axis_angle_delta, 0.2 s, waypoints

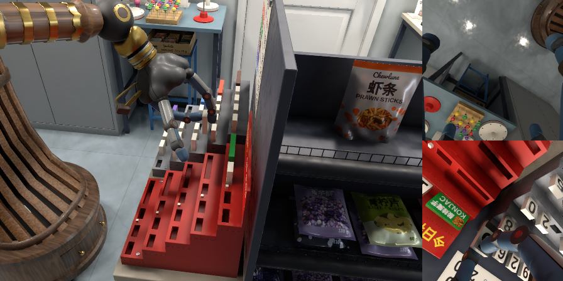R 837 -120 214, 59 12 -80, -20 98 0, 195, tips 0 -142 158, -10 0 161, 0 140 160, -31 0 184. L 426 613 403, 0 0 -100, 0 -100 0, 195, tips 0 110 179, 110 0 179, 0 -110 179, -110 0 179. Camera 1040 -727 665, -21 75 -62, 96 29 4

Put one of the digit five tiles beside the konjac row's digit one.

right position: 2.4 -4.5 1.2; rotation: 0.80 -0.04 -0.60 0.8; thumb: 0.0 0.0 0.0; index: -0.2 0.0 -0.1; middle: 0.0 -0.1 -0.1; ring: 0.5 0.0 -0.1
left position: 0.0 0.1 0.0; rotation: 0.52 -0.86 0.00 0.1
